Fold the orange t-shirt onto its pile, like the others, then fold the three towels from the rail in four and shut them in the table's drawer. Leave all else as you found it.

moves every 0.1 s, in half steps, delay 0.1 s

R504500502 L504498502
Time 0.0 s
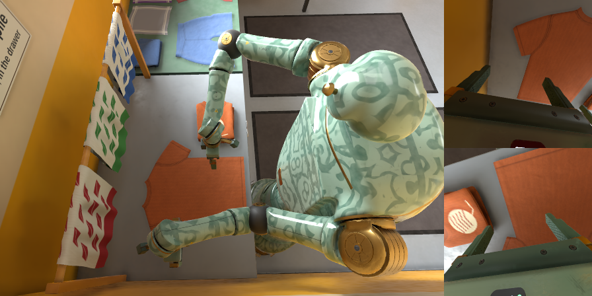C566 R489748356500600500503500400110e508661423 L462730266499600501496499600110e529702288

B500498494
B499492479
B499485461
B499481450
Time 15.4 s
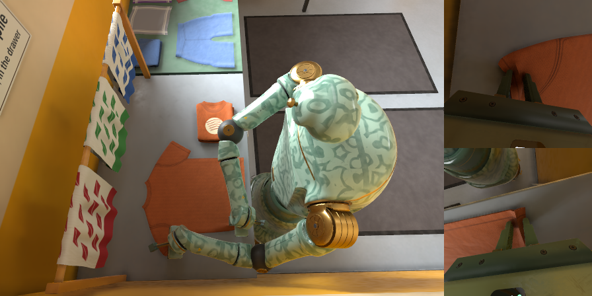C566 R514777290500600500503500400022e504703358 L445776269465594499497500600025e532746257

R499508506 L500508509
R499506506500500500496 L500508509501500498495
R499506508 L500508509
R499508506500500500497 L501508507500502500495
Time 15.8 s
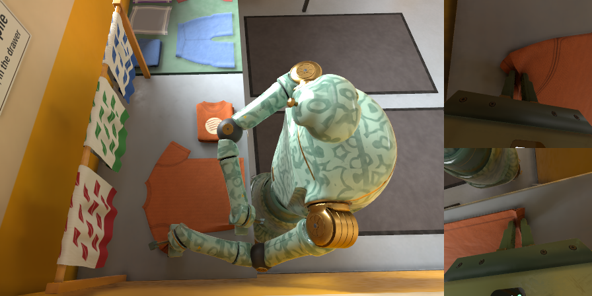C566 R514777291500600500503500400012e504703359 L445776271465594499497500600015e532746258

R499508506 L501508507
R499508506500500500497 L501508507501500498497
R500508509 L500508509
L500508509
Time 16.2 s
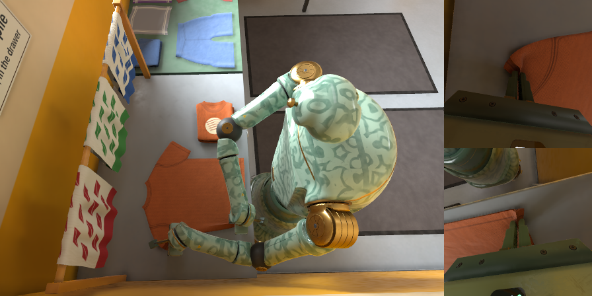C566 R514777292500600500503500400005e503703360 L445776272466594499497501600005e531746259

R499506506
hold
R499508502
hold
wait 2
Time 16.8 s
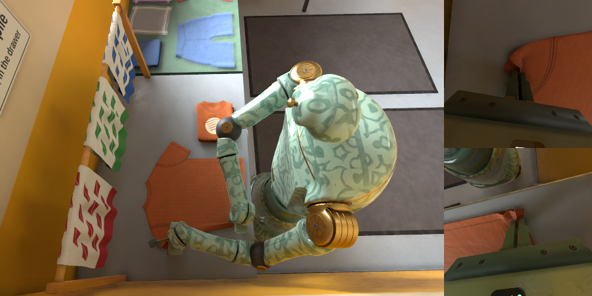C566 R514777292500600500503500400005e503703361 L445776272466594499497501600005e531746259

L501510503
hold
R499506502 L501508503
hold
hold
R499508502
hold
hold
hold
hold
R499506502
hold
R499508502
hold
hold
hold
hold
hold
R499506502
hold
hold
R499508502
hold
hold
L501510503
hold
L501508503
R499506502
hold
R499508502
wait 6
R499506502
hold
R499508502
hold
hold
L501510503
hold
L501508503
hold
hold
hold
R499506502
hold
hold
hold
Le497490468
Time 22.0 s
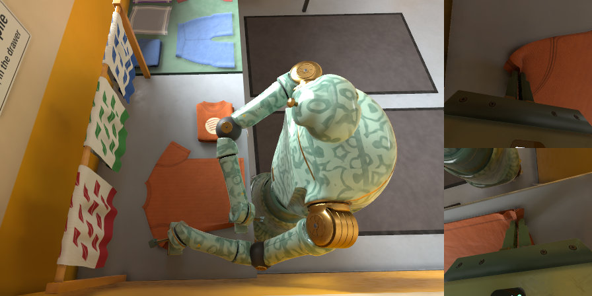C566 R514777292500600500503500400005e503703361 L445776272466594499497501600005e531746259

Le493478440
L500508500500500500500e489470434
Le486464437
R500502500 L498504499
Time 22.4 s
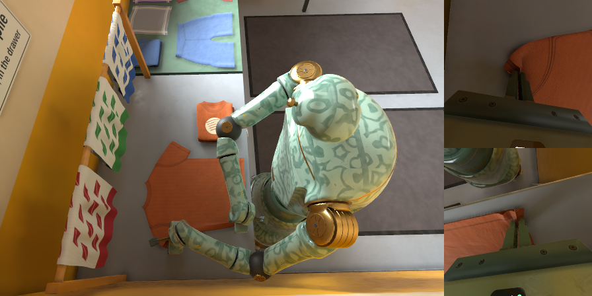C566 R514777293500600500503500400005e503703361 L445776273465594498497501600005e530743251

hold
hold
hold
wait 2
Le503508519
